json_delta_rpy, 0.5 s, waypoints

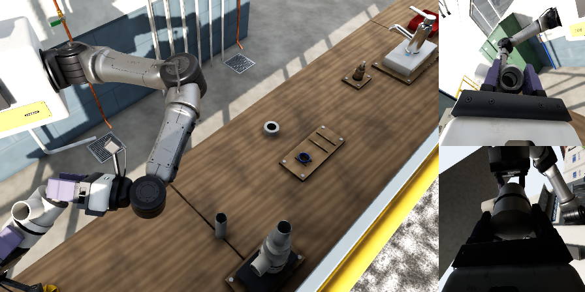R 538 41 289, -23 86 46, -59 25 -77, 69. L 506 136 344, -48 -86 18, -65 22 -73, 42. Base. Camera 934 282 901, -55 26 -80, 43 90 0

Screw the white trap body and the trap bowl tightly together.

{"right": {"position": {"x": 0.3, "y": -1.9, "z": -1.1}, "rotation": {"roll": 2.1, "pitch": -4.7, "yaw": -3.2}, "grip": 0.87}, "left": {"position": {"x": 0.3, "y": 0.8, "z": 1.0}, "rotation": {"roll": -1.3, "pitch": 3.5, "yaw": 1.4}, "grip": 0.34}}
